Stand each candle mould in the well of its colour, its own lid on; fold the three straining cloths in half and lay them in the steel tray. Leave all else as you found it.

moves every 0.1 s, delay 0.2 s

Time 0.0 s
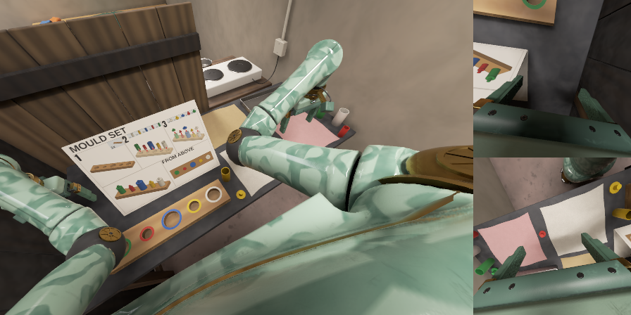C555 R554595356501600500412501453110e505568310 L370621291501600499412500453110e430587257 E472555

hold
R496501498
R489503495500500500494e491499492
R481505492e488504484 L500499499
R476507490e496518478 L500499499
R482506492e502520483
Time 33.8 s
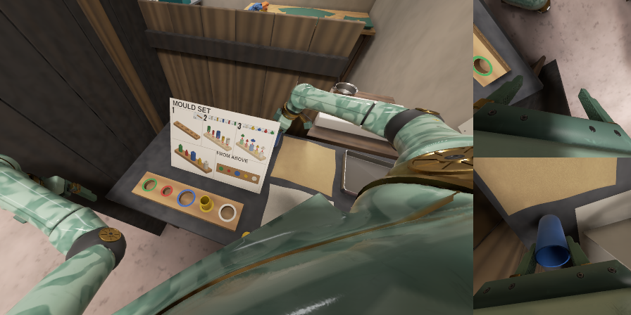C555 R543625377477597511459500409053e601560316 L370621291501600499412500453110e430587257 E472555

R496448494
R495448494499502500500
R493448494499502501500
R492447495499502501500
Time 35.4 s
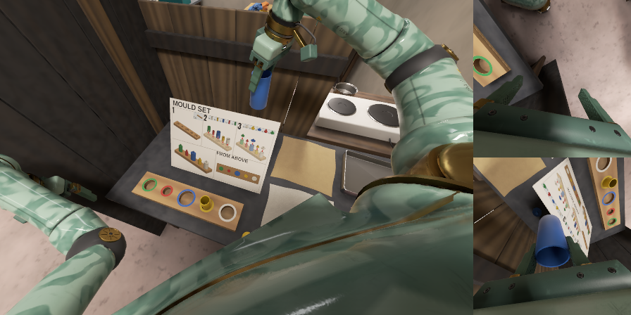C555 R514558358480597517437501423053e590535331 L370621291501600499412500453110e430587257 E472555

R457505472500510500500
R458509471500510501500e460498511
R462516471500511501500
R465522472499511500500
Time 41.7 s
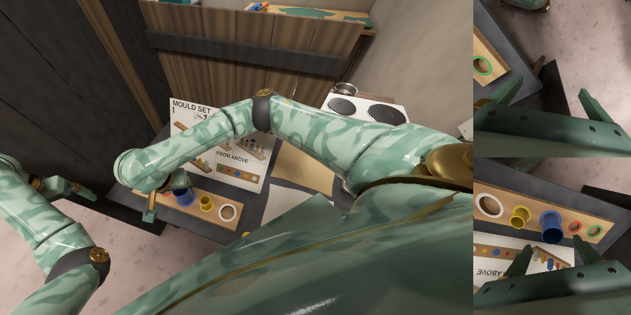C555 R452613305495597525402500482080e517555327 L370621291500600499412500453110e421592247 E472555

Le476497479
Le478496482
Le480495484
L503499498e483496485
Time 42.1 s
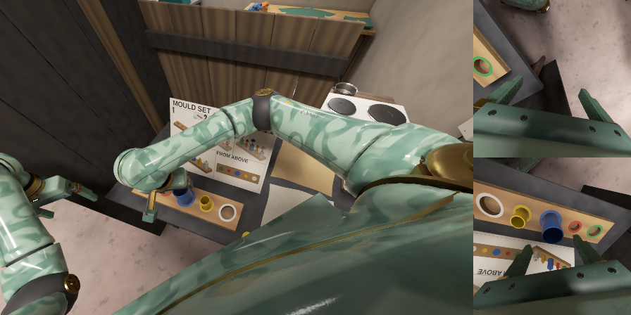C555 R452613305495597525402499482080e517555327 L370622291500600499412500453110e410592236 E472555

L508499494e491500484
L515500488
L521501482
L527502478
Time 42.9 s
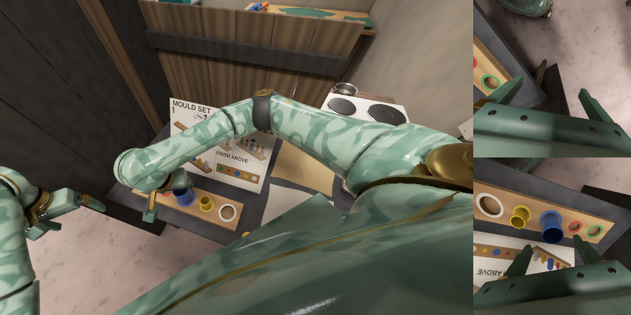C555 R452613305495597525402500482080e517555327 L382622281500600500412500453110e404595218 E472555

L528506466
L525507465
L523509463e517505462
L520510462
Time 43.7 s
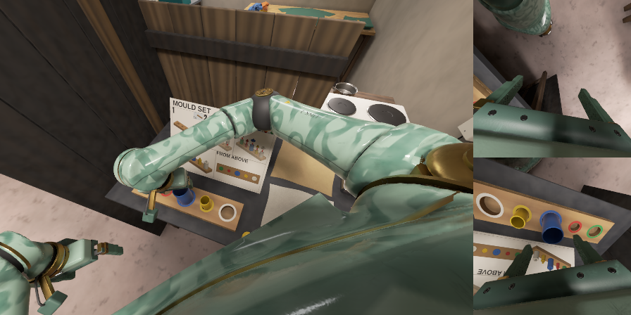C555 R452613305495597525402500482080e517555327 L403628251501600500412501453110e417600185 E472555

L513513460e551496469
L512513462e554494476
L510511466e548493482
L508508473e538493487
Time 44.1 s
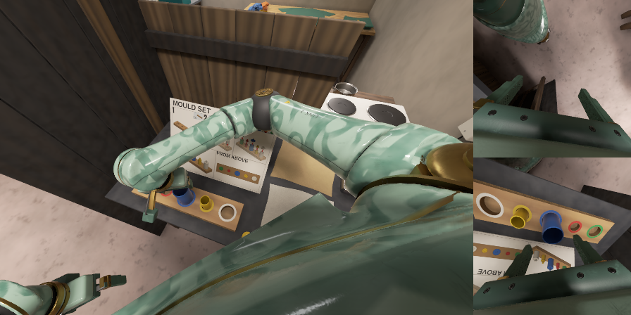C555 R452613305495597525402500482080e517555327 L409634235501600500412501453110e437600171 E472555

L505506481e526494492
L504504488e516495495
L502502494
hold
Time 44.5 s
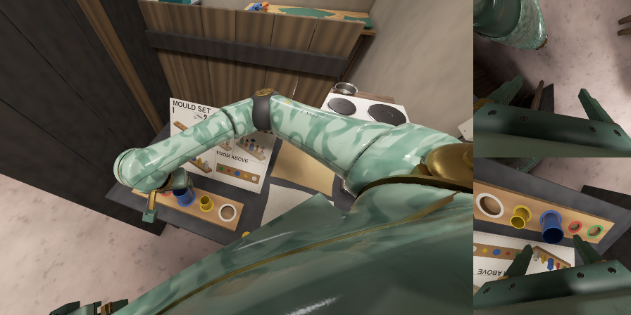C555 R452613305495597525402500482080e517555327 L413637223501600500412501453110e454597165 E472555

hold
B500500499
B499500492
B497500481
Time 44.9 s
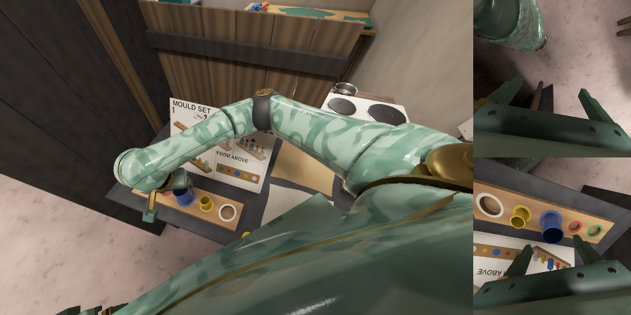C555 R452613305495597525402500482080e517555327 L414638221501600499412500453110e456597165 E472555

B495500469
B493500458
B491501448
B490501440
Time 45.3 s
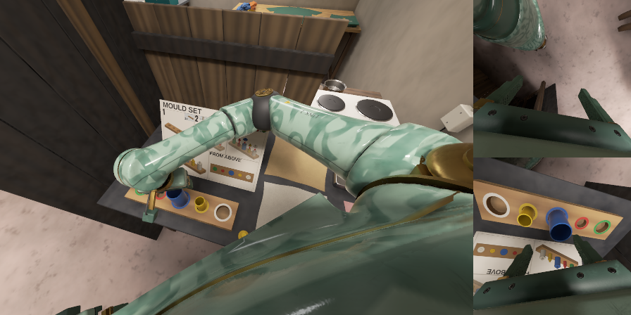C555 R452613305495597525402500482080e515555327 L414638221501600499412500453110e456597164 E472555

B489501432
B488501426
B487501422
B487501421
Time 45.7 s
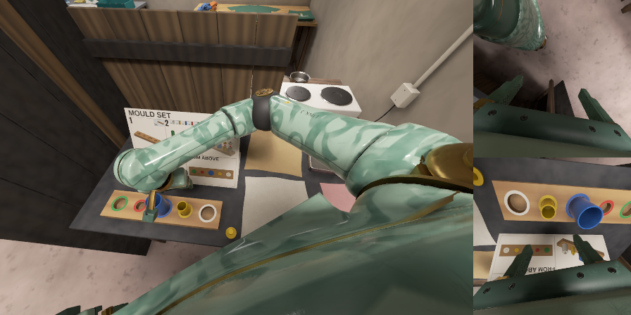C555 R452613305495597525402500482080e514555328 L414638221501600499412500453110e457597164 E472555

B487501420
B487501422
B487501425
B488501431
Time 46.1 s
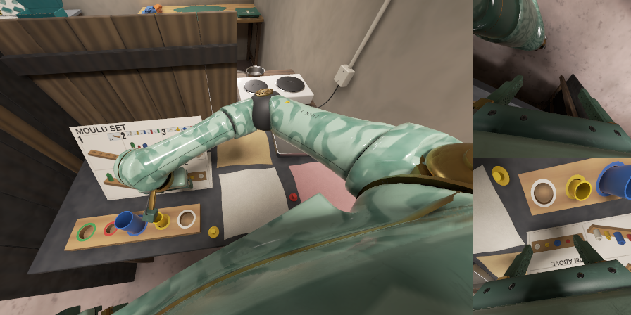C555 R452613305495597525402499482080e514555328 L413638221501600499412500453110e457597164 E472555

B490500437
B491500445
B493500455
B494500466
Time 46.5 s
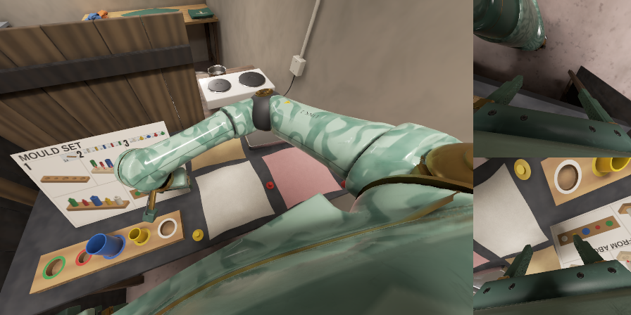C555 R452613305495597525402499482080e514555328 L413638222501600499412500453110e456597164 E472555

B496500477
B498501488
hold
hold
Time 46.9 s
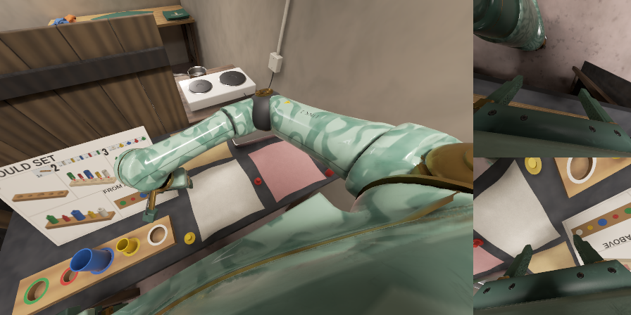C555 R452613305495597525402499482080e516555327 L413638222501600499412500453110e456597165 E472555

hold
hold
R507500505500501500500
R515500511500502500500
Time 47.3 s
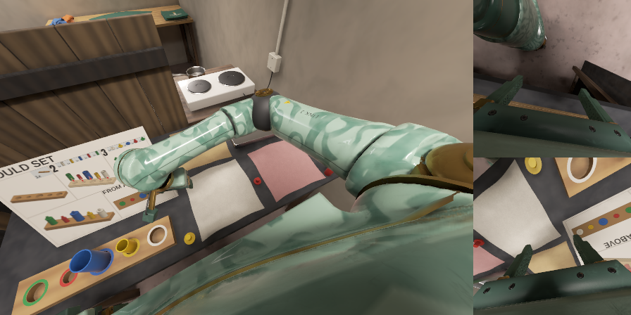C555 R452613305495597525402500482080e517555327 L413638221501600499412500453110e455597165 E472555

R524499519501504500500
R531499524501505500500
R536500528501505500500
R540500530501506500500
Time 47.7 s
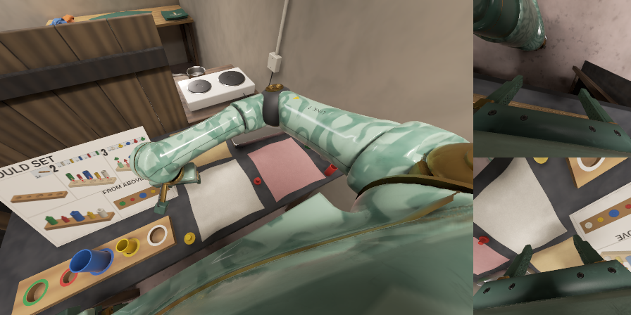C555 R460613311496596526401499486080e523554330 L413638221501600499412500453110e456597165 E472555

R542500532501507499500e545500510
R542499532502507499500e546499507
R542500531502507499500
R543500529501508499500
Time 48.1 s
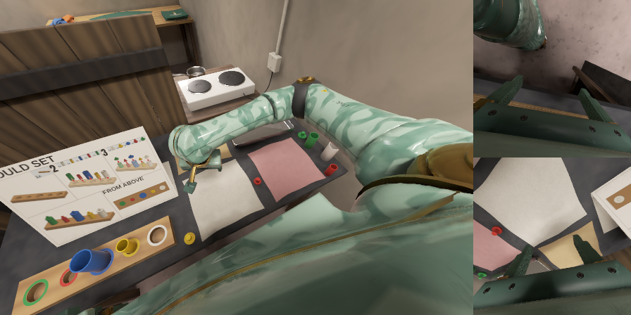C555 R477613324498596528400500495080e541553336 L413638221501600499412501453110e456597165 E472555

R545500527501509500500
R546500525501510500500
R547500523501512499500
R548500520501513499500
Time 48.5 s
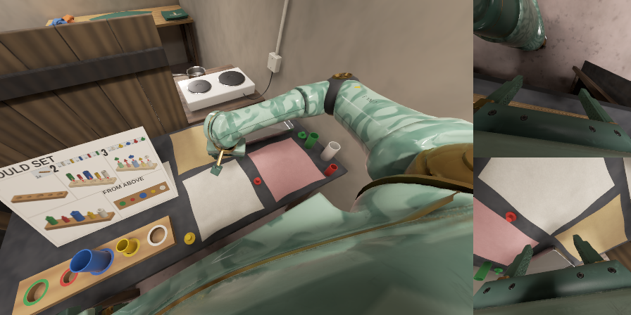C555 R496613336501595530400499507080e561551337 L413638222501600499412501453110e456597165 E472555

R550500517501514499500
R550500513500515500497
R549501510500516500500
R547501507500517499500
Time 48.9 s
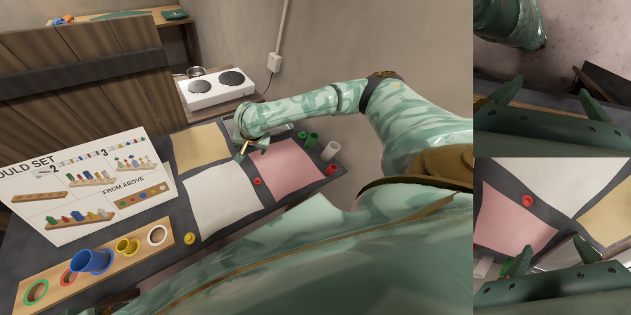C555 R517613344508595530404500526078e580548333 L413638222501600499412501453110e456597165 E472555

R546501506500517499500
R545500505500516500500
R546500505500516500500
R546501505500517499500
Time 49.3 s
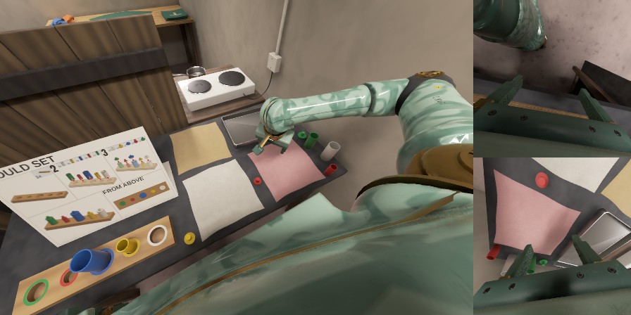C555 R537614347515595527413500549077e596544326 L413638222501600499412501453110e456597165 E472555

R546501505500517499500
R547501505500516500500
R550502506500516500500
R551502507500516500497
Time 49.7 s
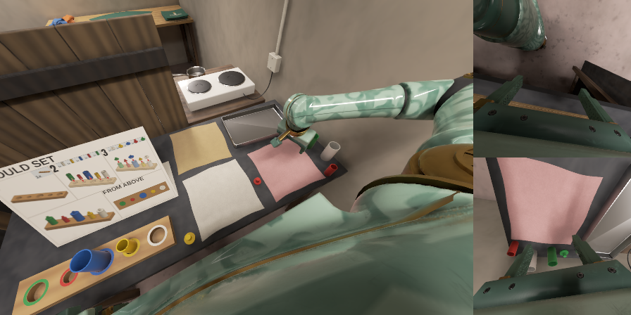C555 R557614349521595523428500569077e609540316 L413638222501600499412500453110e456597165 E472555

R551502509500514500500
R551504509500512499500
R550505511500510499500
R548506512500508500500
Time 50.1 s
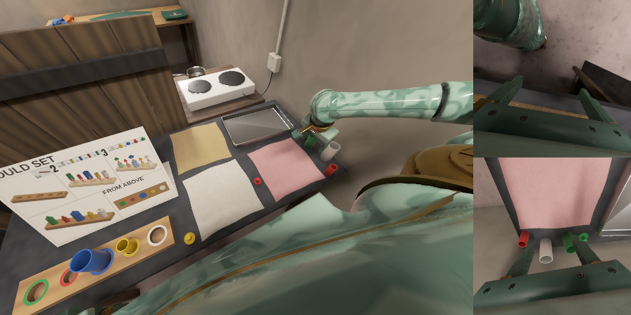C555 R579615352525595517444500583074e618535306 L413638222501600499412500453110e456597165 E472555

R542505511500505500500
R535504509500503500500
R525503507501502500500
R517502505501502499500
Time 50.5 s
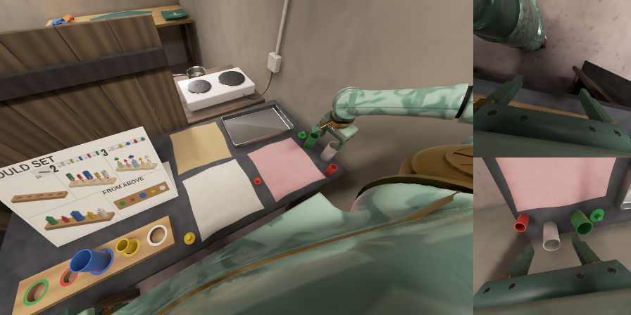C555 R598618357527595514453500588074e622531299 L413638222501600499412500453110e456597165 E472555

R508500502
R502500501
hold
hold
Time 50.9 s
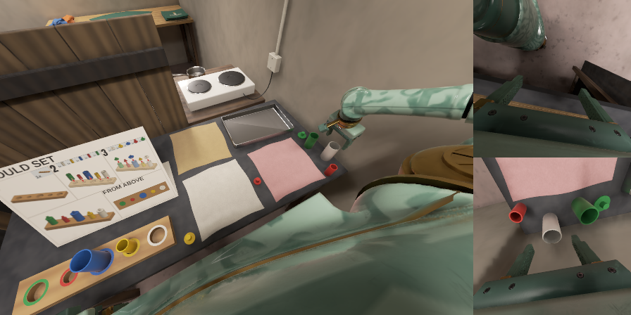C555 R604618358528595514455500589074e622531298 L413638222501600499412500453110e456597165 E472555

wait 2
R501504500
R503510501500500501500
R505516502
R506520503
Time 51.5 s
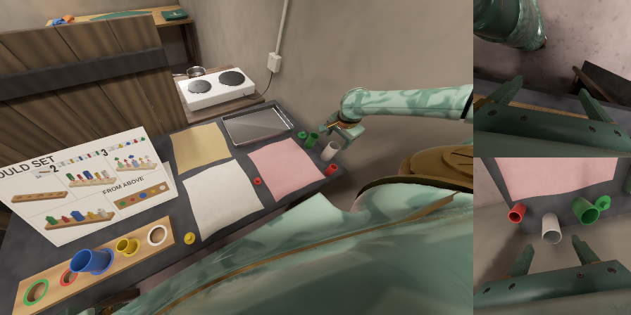C555 R604620359528595514455500589074e622531298 L413638222501600499412500453110e456597165 E472555

R507522503
R507522504500500500496
R507522503
R506521503
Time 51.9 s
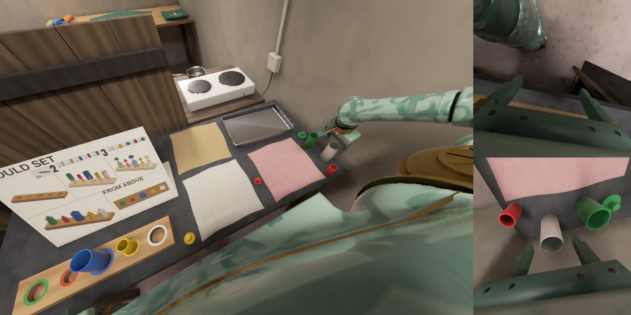C555 R607629360527595514455500589071e621533301 L413638222501600499412500453110e456597165 E472555

R505516502
R503509501
R501504500
hold
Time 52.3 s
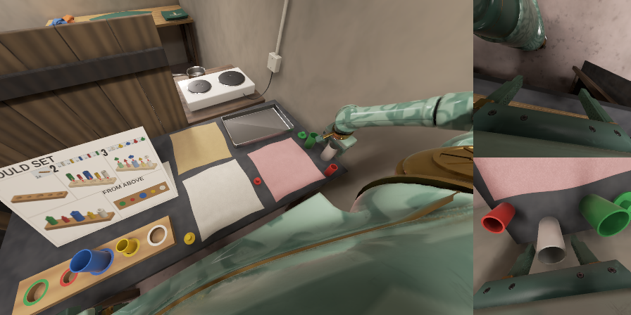C555 R610637361527595514455500589070e618537305 L413638222501600499412500453110e456597165 E472555

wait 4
R501500499
hold
hold
hold
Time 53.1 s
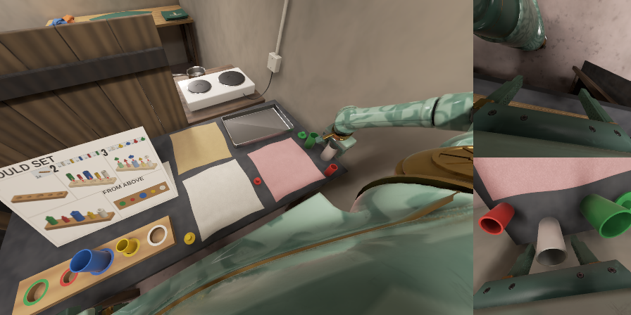C555 R610637361527595514455500589070e618537305 L413638222501600499412500453110e456597165 E472555

R500499500500500500494
hold
R500500500500500500494
hold
R500500500500500500494
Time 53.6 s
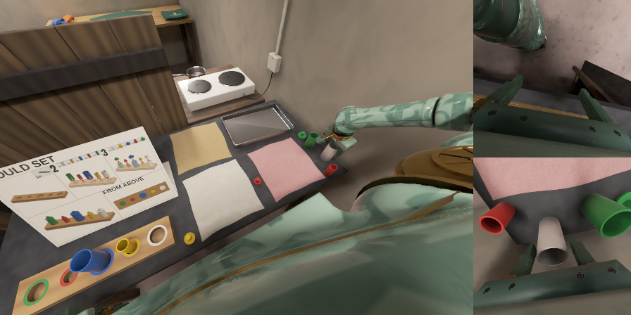C555 R610637361527595514455500589064e618537305 L413638222501600499412500453110e456597165 E472555

hold
R499499500500500500494
hold
R500500500500500500494
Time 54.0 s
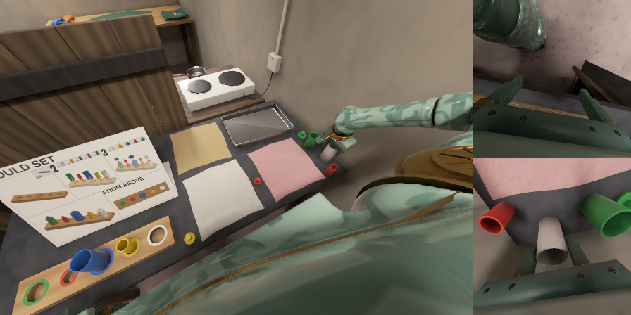C555 R610637361527595514455500589053e618537305 L413638222501600499412500453110e456597165 E472555

hold
hold
hold
R499490499
R497480498
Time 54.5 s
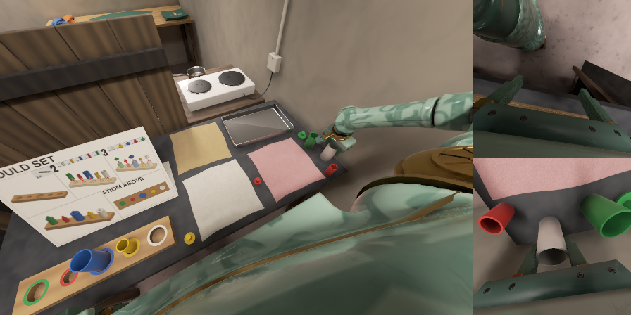C555 R610637361527595514455500589047e618537305 L413638222501600499412500453110e456597165 E472555

R491471498500499500500
R483467497500498500500
R468470496500495500500
R455478494499493500500
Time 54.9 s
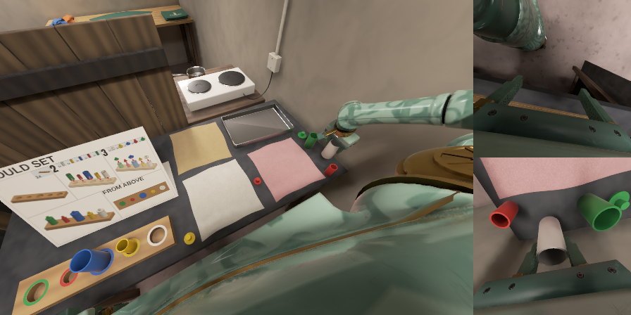C555 R608630361527595514455500589047e620534302 L413638222501600499412500453110e456597165 E472555

R449485494499491500500
R447490493500490500500
R446493492500489500500
R445494492500488500500
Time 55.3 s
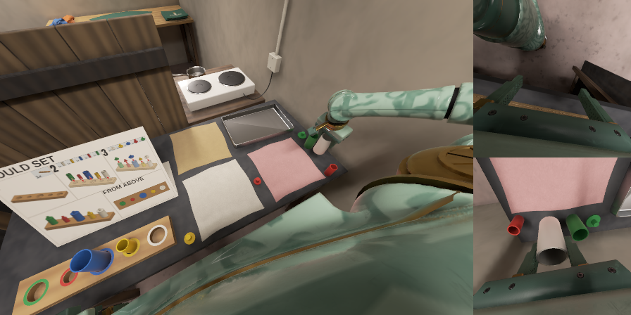C555 R591620359526595516446500584047e620533303 L413638222501600499412500453110e456597165 E472555

R445495492500486500500e482509523
R445496491500485500500
R446496491500483500500
R447498490499482501500
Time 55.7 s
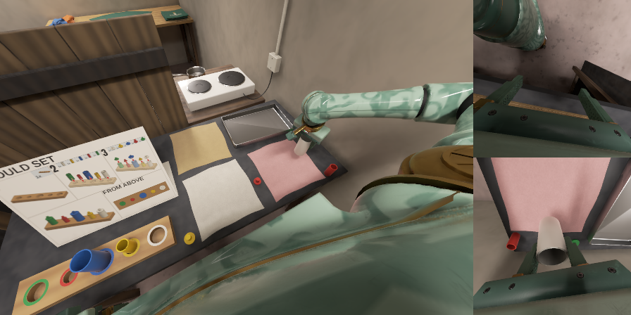C555 R568618355523595521432500573047e613538311 L413638222501600499412500453110e456597165 E472555

R449499490500482501500
R450499490500482500500
R450500490500481500500
R451500490500481501500
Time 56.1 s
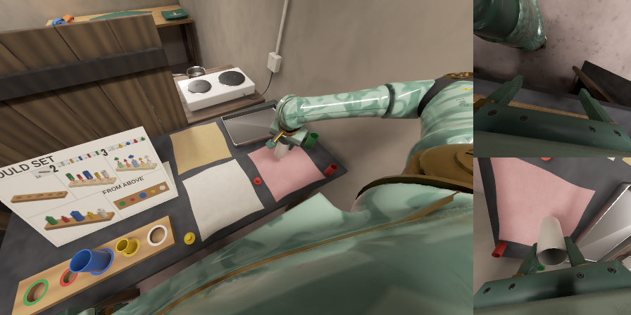C555 R545617352516595526415500553047e603543321 L413638222501600499412500453110e455597165 E472555

R452499489500481501500e467506518
R452499488500481500500e464506517
R452499485500482500500
R453500481500482501500
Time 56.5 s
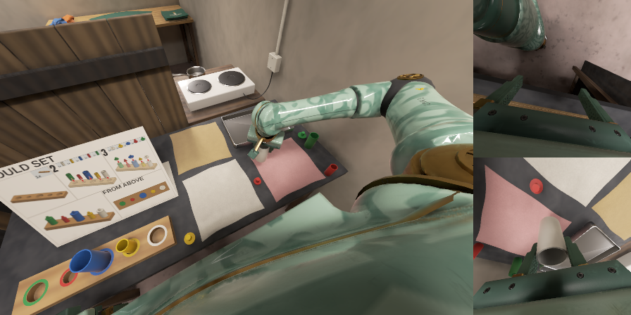C555 R524617347508595529404500528047e589547329 L413638221501600499412500453110e455597165 E472555

R454500477500481501500
R454499474500481500500
R455499470500482500500
R456499467500482501500
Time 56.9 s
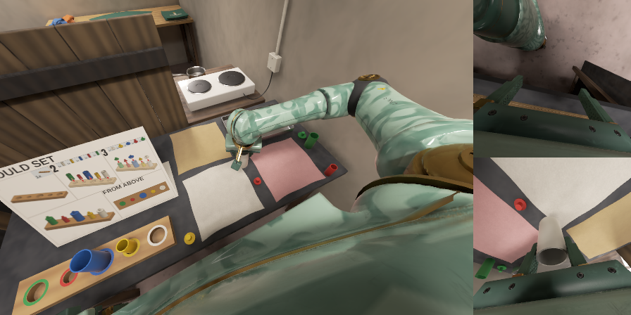C555 R504617340500595531400500500047e573551335 L413638222501600499412500453110e456597165 E472555

R459499464500482501500
R460499462500482500500
R461499460500482500500
R461499460499483500500
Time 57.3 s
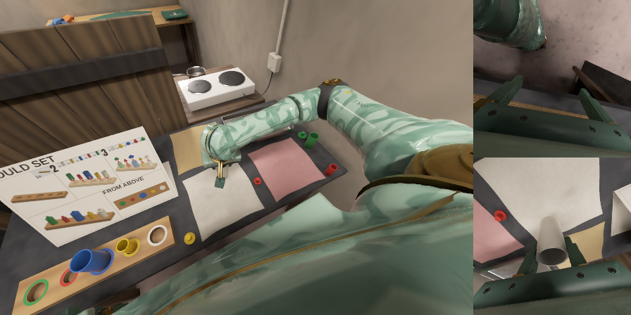C555 R485617326492595530404500474047e555555336 L413638222501600499412500453110e456597165 E472555

R461499460499483501500
R461499460500483501500
R461499460500483501500
R461499460500483500500
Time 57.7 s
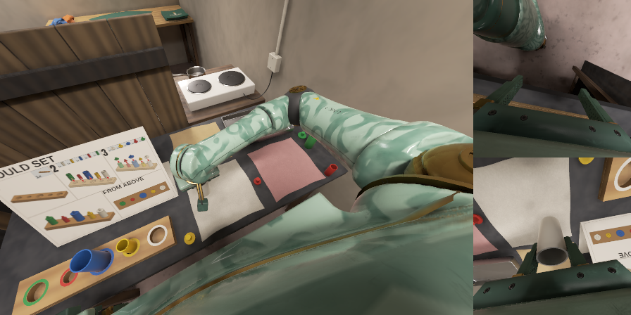C555 R468617309485595526414500450047e536557333 L413638222501600499412500453110e456597165 E472555

R461500460500483501500
R461501460500483501500
R461504461499485501500
R463508464499487501500
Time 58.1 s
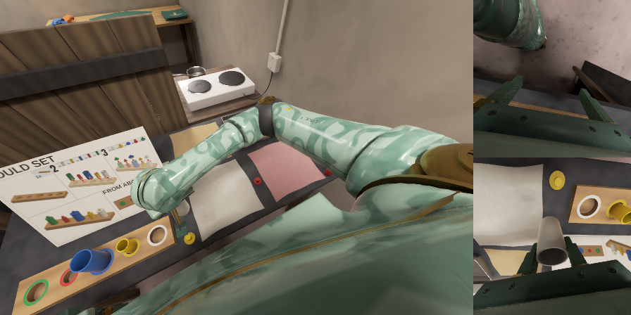C555 R451617293479595522429501430047e518560325 L413638222501600499412500453110e456597165 E472555

R470515472500492501500
R479521481
R489520491
R497516498
